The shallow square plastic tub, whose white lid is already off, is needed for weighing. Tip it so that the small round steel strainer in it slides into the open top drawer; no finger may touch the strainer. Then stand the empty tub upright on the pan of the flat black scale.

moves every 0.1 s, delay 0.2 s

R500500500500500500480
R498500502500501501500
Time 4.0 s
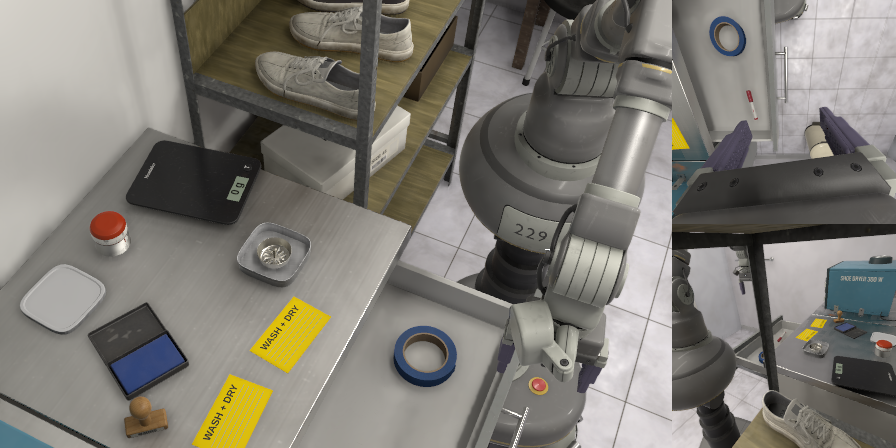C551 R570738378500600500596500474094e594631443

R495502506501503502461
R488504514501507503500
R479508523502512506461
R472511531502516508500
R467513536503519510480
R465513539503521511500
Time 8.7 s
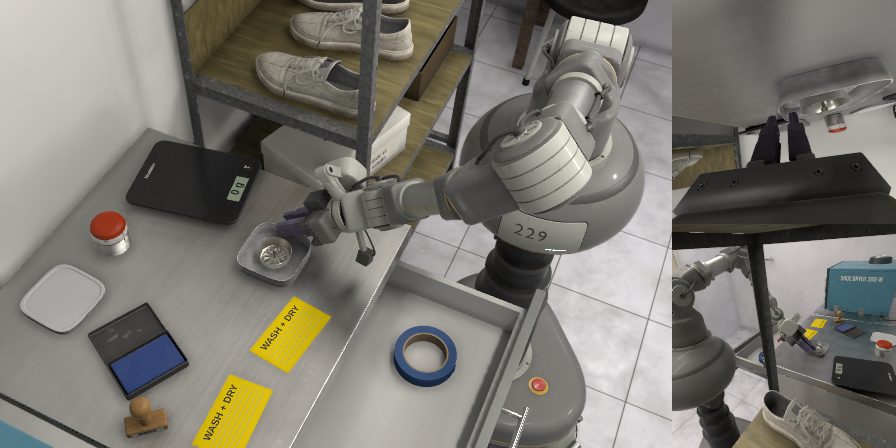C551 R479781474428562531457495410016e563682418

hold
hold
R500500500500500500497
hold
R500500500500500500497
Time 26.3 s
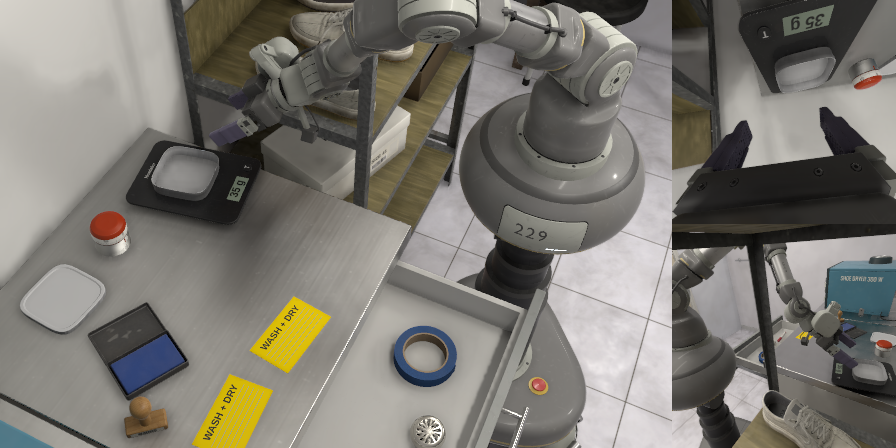C551 R450755513423561515477495403094e532653465

hold
hold
hold
hold
hold
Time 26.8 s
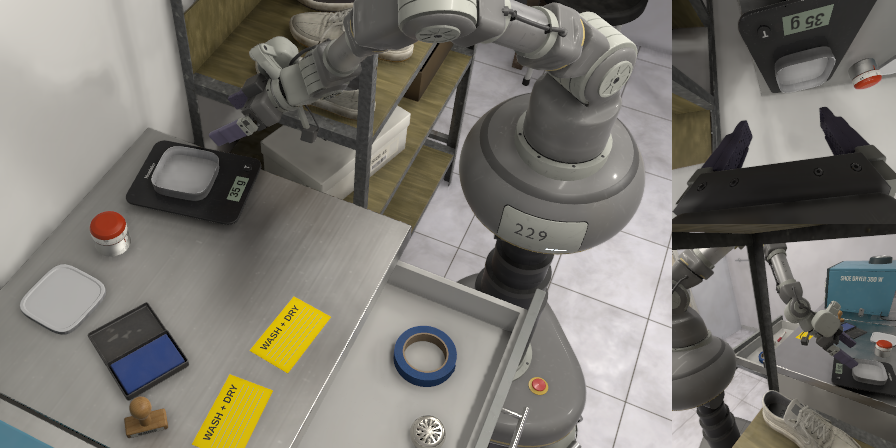C551 R450754514423561515477495403094e532653465

done
